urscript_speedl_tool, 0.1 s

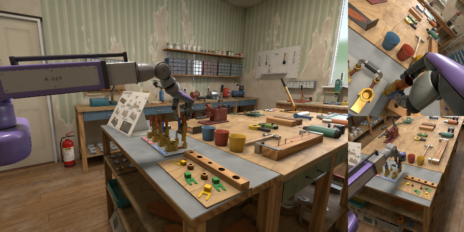R 39 150 786, 0 100 -1, 87 0 49, 30, tips 15 24 122, 24 68 123, 6 69 123, -8 28 64, -17 31 57. Base. Camera 323, 0 18 98, 100 0 0

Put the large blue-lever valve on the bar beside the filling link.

speedl(in_tool([0.117, -0.092, -0.006, 0.01, -0.04, 0.01]), a=5)
rq_move(214)
set_thumb([0.000, 0.000, 0.000])
set_index([0.000, 0.000, 0.000])
set_middle([0.000, 0.000, 0.000])
set_ring([0.000, 0.000, 0.000])
set_little([0.000, 0.000, 0.000])
set_base([0.000, 0.000, 0.00])
